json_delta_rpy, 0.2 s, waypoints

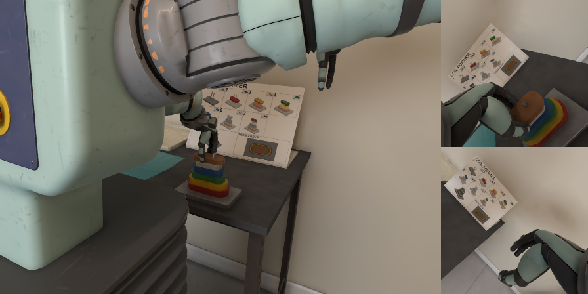R 451 -298 331, 0 0 -100, 100 0 0, 40, tips 12 13 104, 18 65 105, 3 66 106. L 419 -31 120, 1 1 -100, -100 1 -1, 35, tips 13 -14 105, 18 -62 106, 4 -62 105. Base. Camera -226 -372 407, 85 40 -34, 44 -90 3

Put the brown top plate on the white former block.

{"right": {"position": {"x": -0.7, "y": -1.2, "z": 0.0}, "grip": 0.50, "thumb": {"thumb_x": 0.1, "thumb_y": -0.7, "thumb_z": 0.0}, "index": {"index_x": -0.1, "index_y": -0.2, "index_z": 0.0}, "middle": {"middle_x": 0.0, "middle_y": 0.1, "middle_z": 0.0}}, "left": {"position": {"x": 0.1, "y": 0.2, "z": 0.1}, "rotation": {"roll": -0.8, "pitch": 0.2, "yaw": -0.2}, "grip": 0.49, "thumb": {"thumb_x": 0.9, "thumb_y": 2.9, "thumb_z": 0.2}, "index": {"index_x": 0.1, "index_y": -2.9, "index_z": 0.3}, "middle": {"middle_x": 0.0, "middle_y": -2.7, "middle_z": 0.4}}}
